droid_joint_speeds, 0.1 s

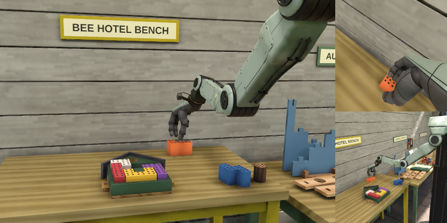R joints 72 45 54 16 -64 -12, 395 -699 104, 12 8 -99, 51 -86 -1, 45, tips 19 24 149, 31 89 150, 8 88 150, -13 49 80. Torso joints 707. Base. Camera 283 715 460, 11 -98 -18, -99 -11 2

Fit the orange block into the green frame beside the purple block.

[0.05, 0.24, -0.58, -0.27, 0.45, 0.42, 0.61, 0.000, 0.000, 0.000, 0.000, 0.000, 0.000, 0.000, 0.000, 0.000, 0.000, 0.000, 0.000, 0.000, 0.000, 0.000, 0.00]
